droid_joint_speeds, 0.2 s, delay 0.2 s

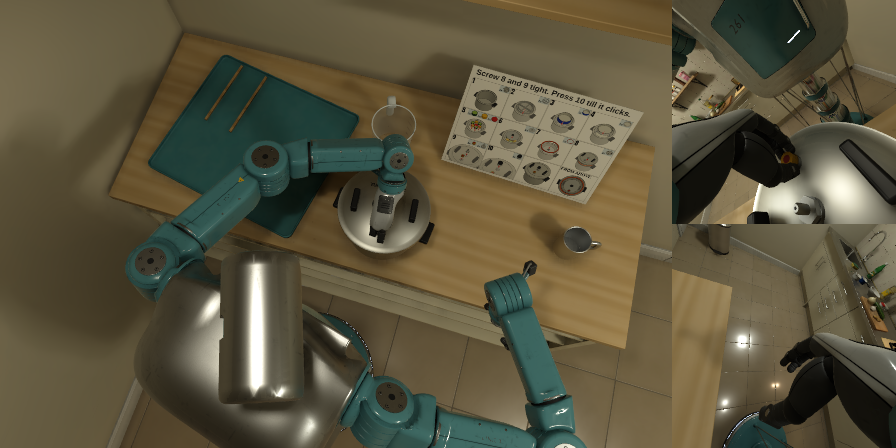R joints 56 75 -52 127 78 -115 163, 330 -382 237, 14 27 -95, -41 -86 -30, 66, tips 15 7 124, 21 88 125, 4 88 125. L joints 82 -2 -89 53 117 -94 -105, 406 -39 186, -2 -2 -100, 94 35 -3, 14, tips 15 -32 124, 24 -60 125, 6 -61 125. Torso joints 419. Base. Camera 60 -190 1395, 23 19 -95, 51 -86 -5

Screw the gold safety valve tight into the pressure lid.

[0.00, 0.00, 0.00, 0.00, 0.00, 0.00, 0.00, 0.31, 0.000, 0.000, 0.000, 0.000, 0.000, 0.000, 0.000, 0.000, 0.000, 0.00, 0.01, 0.00, 0.01, 0.00, 0.00, 0.00, 0.80, -0.001, 0.010, 0.002, 0.001, -0.012, 0.001, 0.000, -0.012, 0.002, 0.000, 0.000, 0.000, 0.00]
